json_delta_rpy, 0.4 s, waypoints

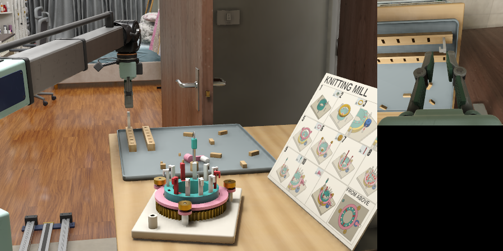R 926 451 116, 0 0 -100, 64 77 0, 21. Base. Camera -260 -863 479, 72 64 -24, 66 -75 -1

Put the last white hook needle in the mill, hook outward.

{"arm": {"position": {"x": 2.3, "y": 5.1, "z": -35.4}, "rotation": {"roll": 0.3, "pitch": -0.2, "yaw": 0.1}}, "base": {"forward": 0.0, "left": 0.1, "turn_left": 0.0}}
